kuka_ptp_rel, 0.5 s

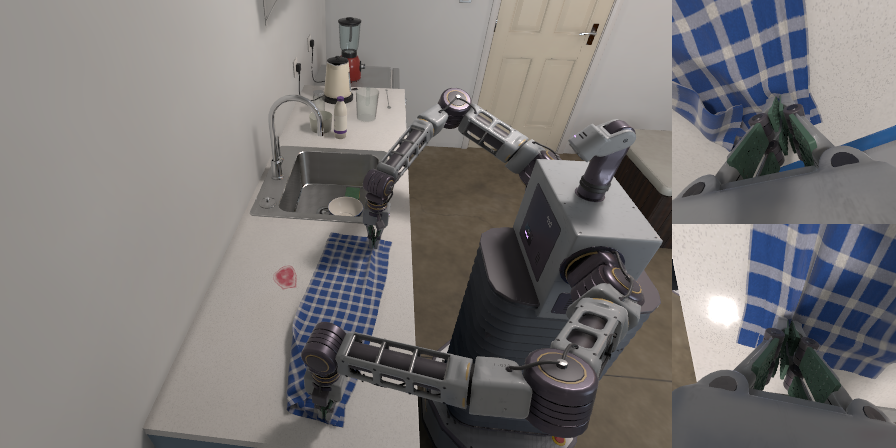R joints 116 34 -121 101 -71 72 -26, 556 -121 931, 0 0 -100, 99 -11 0, 3. L joints 112 57 -121 77 -76 81 -85, 640 461 930, -1 0 -100, -98 18 1, 3. Torso joints 282. Camera 566 908 1844, 9 -77 -64, -99 -11 0

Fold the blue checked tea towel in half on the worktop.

R: PTP_REL {A1 -0.23, A2 -0.15, A3 0.02, A4 -0.49, A5 0.00, A6 0.01, A7 -0.29}
R: GRIP(5.2)
L: PTP_REL {A1 -0.30, A2 -0.34, A3 0.08, A4 -0.55, A5 0.11, A6 -0.10, A7 -0.21}
L: GRIP(5.8)
